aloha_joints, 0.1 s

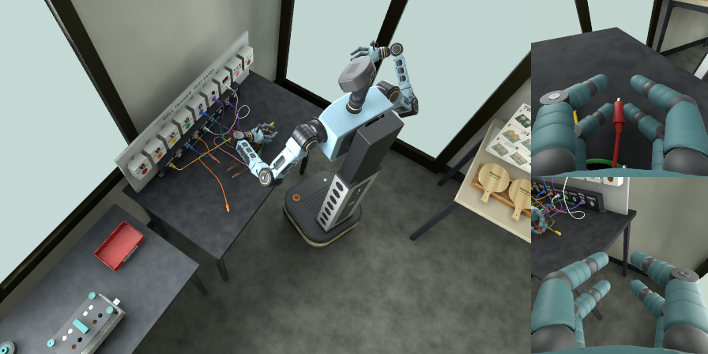R joints -19 39 48 118 105 -84 40, 405 -358 254, 58 70 -42, 77 -64 0, 22, tips 19 -19 131, 19 19 131, -19 19 131, -19 -19 131. L joints -4 36 -3 89 107 -93 -8, 355 194 44, -12 -94 -31, -99 13 0, 22, tips 19 19 131, 19 -19 131, -19 -12 130, -19 11 130. Torso joints 663. Base. Camera -544 887 1731, 37 -27 -89, -55 -84 3
[-0.075, 0.627, -0.046, 1.561, 1.875, -1.631, -0.139, 0.20, 0.019, 0.019, 0.131, 0.019, -0.019, 0.131, -0.019, -0.012, 0.130, -0.019, 0.011, 0.130, -0.334, 0.685, 0.831, 2.065, 1.839, -1.464, 0.705, 0.20, 0.019, -0.019, 0.131, 0.019, 0.019, 0.131, -0.019, 0.019, 0.131, -0.019, -0.019, 0.131, 0.663, 0.000, 0.000, 0.000]

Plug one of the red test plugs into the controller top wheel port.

[-0.075, 0.625, -0.048, 1.561, 1.872, -1.628, -0.138, 0.21, 0.019, 0.019, 0.131, 0.019, -0.019, 0.131, -0.019, 0.007, 0.120, -0.019, -0.007, 0.120, -0.334, 0.685, 0.831, 2.064, 1.839, -1.464, 0.704, 0.20, 0.019, -0.019, 0.131, 0.019, 0.019, 0.131, -0.019, 0.019, 0.131, -0.019, -0.019, 0.131, 0.663, 0.000, 0.000, 0.000]
